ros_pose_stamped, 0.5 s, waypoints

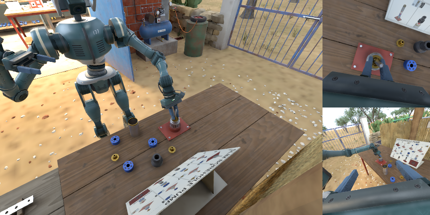R 343 -218 423, 47 84 -25, 88 -48 6, 110. L 656 277 108, 45 4 -89, 11 -99 1, 21. Base. Camera 1112 -86 725, -63 37 -69, 51 86 -1
right_pose: {position: {x: 0.3430, y: -0.2182, z: 0.4233}, orientation: {x: -0.669, y: -0.420, z: -0.538, w: 0.293}}
right_gripper: {position: 0.1100}
left_pose: {position: {x: 0.6557, y: 0.2772, z: 0.1083}, orientation: {x: -0.971, y: -0.054, z: -0.231, w: 0.006}}
left_gripper: {position: 0.0205}
base: {forward: 0.0000, left: 0.0000, turn_left: 0.000}

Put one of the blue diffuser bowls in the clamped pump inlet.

right_pose: {position: {x: 0.3427, y: -0.2182, z: 0.4237}, orientation: {x: -0.669, y: -0.420, z: -0.538, w: 0.293}}
left_pose: {position: {x: 0.6559, y: 0.2776, z: 0.1092}, orientation: {x: -0.972, y: -0.055, z: -0.228, w: 0.006}}
left_gripper: {position: 0.0338}
base: {forward: -0.0002, left: 0.0000, turn_left: 0.000}
